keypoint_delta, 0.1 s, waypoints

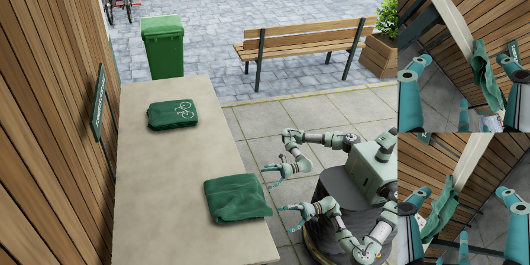R 349 1339 1155, -98 12 -16, 11 99 2, 132, tips 0 -74 147, 64 37 147, -64 37 147. L 396 1338 873, -98 11 -17, -11 -99 -2, 132, tips 0 74 147, 64 -37 147, -64 -37 147. Base. Camera 2117, -2 65 76, 100 4 0

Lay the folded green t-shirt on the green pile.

R475505486502492500498501500t500500500i501501500m499500500 L472505506503500502496492499t500500500i501500500m500500500 B500500500
